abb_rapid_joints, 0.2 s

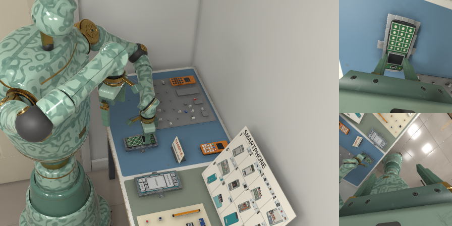R joints 138 36 -95 108 -92 123 -149, 347 -138 510, 0 0 -100, 0 -100 0, 110. L joints 42 46 -71 114 84 -106 -49, 342 206 37, -3 3 -100, -55 83 4, 41. Torso joints 391. Base. Camera 761 -1052 1465, -18 70 -69, 95 31 7
T_ROB_R: MoveAbsJ [138.1,35.9,-94.8,107.8,-92.5,122.9,-149.1], vmax, fine, tool0;
T_ROB_R: g_MoveTo 110.0;
T_ROB_L: MoveAbsJ [42.2,45.7,-71.1,113.8,83.9,-105.8,-49.4], vmax, fine, tool0;
T_ROB_L: g_MoveTo 41.2;
Set_torso [391.4];
Set_base [0.0,0.0,0.0];

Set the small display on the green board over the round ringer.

T_ROB_L: MoveAbsJ [41.6,46.2,-70.6,114.2,83.0,-104.3,-50.4], vmax, fine, tool0;
T_ROB_L: g_MoveTo 37.6;
Set_base [0.1,0.3,0.0];
